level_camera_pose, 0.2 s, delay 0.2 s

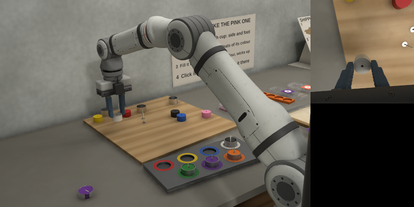R -160 440 1129, 0 100 0, 85 0 53, 34. Base. Camera 529, -2 35 94, 100 6 0
R460610532500600500585500553034 B500500500

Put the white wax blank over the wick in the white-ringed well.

R479606524500600500585500553031
